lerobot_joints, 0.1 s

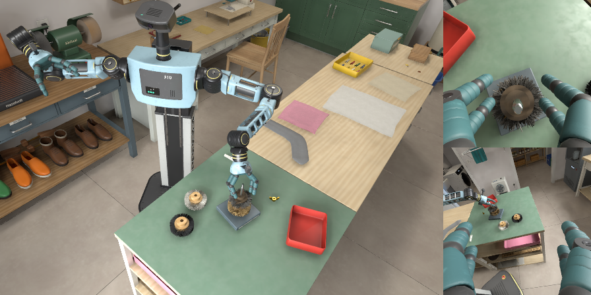R joints 48 78 2 105 -51 85 -97, 415 -286 505, 44 78 -44, 78 -58 -25, 112, tips 19 -66 131, 19 66 131, -19 66 131, -19 -66 131. L joints 69 84 -75 112 -123 65 -30, 519 438 155, 51 23 -83, 41 -91 0, 62, tips 19 39 131, 19 -39 131, -19 -39 131, -19 39 131. Torso joints 752. Base. Camera 1349 393 1158, -73 -5 -68, -13 99 7
{"right_j1.pos": 48.5, "right_j2.pos": 77.7, "right_j3.pos": 2.0, "right_j4.pos": 104.6, "right_j5.pos": -51.0, "right_j6.pos": 84.5, "right_j7.pos": -96.9, "right_grip.pos": 100, "right_thumb_x.pos": 18.6, "right_thumb_y.pos": -65.8, "right_thumb_z.pos": 131.2, "right_index_x.pos": 18.6, "right_index_y.pos": 65.7, "right_index_z.pos": 131.2, "right_middle_x.pos": -18.6, "right_middle_y.pos": 65.7, "right_middle_z.pos": 131.2, "right_ring_x.pos": -18.6, "right_ring_y.pos": -65.7, "right_ring_z.pos": 131.2, "left_j1.pos": 68.7, "left_j2.pos": 84.1, "left_j3.pos": -75.2, "left_j4.pos": 112.4, "left_j5.pos": -123.5, "left_j6.pos": 65.3, "left_j7.pos": -29.8, "left_grip.pos": 55, "left_thumb_x.pos": 18.6, "left_thumb_y.pos": 38.8, "left_thumb_z.pos": 131.4, "left_index_x.pos": 18.6, "left_index_y.pos": -39.0, "left_index_z.pos": 131.0, "left_middle_x.pos": -18.6, "left_middle_y.pos": -39.2, "left_middle_z.pos": 131.4, "left_ring_x.pos": -18.6, "left_ring_y.pos": 39.2, "left_ring_z.pos": 131.5, "t1.pos": 751.9, "forward.pos": 0.0, "left.pos": 0.0, "turn_left.pos": 0.0}

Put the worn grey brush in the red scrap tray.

{"right_j1.pos": 48.5, "right_j2.pos": 77.7, "right_j3.pos": 2.0, "right_j4.pos": 104.6, "right_j5.pos": -51.0, "right_j6.pos": 84.6, "right_j7.pos": -96.9, "right_grip.pos": 100, "right_thumb_x.pos": 18.6, "right_thumb_y.pos": -65.8, "right_thumb_z.pos": 131.2, "right_index_x.pos": 18.6, "right_index_y.pos": 65.7, "right_index_z.pos": 131.2, "right_middle_x.pos": -18.6, "right_middle_y.pos": 65.7, "right_middle_z.pos": 131.2, "right_ring_x.pos": -18.6, "right_ring_y.pos": -65.7, "right_ring_z.pos": 131.2, "left_j1.pos": 68.5, "left_j2.pos": 84.1, "left_j3.pos": -75.3, "left_j4.pos": 112.4, "left_j5.pos": -123.8, "left_j6.pos": 65.1, "left_j7.pos": -29.6, "left_grip.pos": 50, "left_thumb_x.pos": 18.6, "left_thumb_y.pos": 32.9, "left_thumb_z.pos": 131.4, "left_index_x.pos": 18.6, "left_index_y.pos": -33.1, "left_index_z.pos": 131.0, "left_middle_x.pos": -18.6, "left_middle_y.pos": -33.3, "left_middle_z.pos": 131.4, "left_ring_x.pos": -18.6, "left_ring_y.pos": 33.8, "left_ring_z.pos": 131.5, "t1.pos": 751.9, "forward.pos": 0.0, "left.pos": 0.0, "turn_left.pos": 0.0}
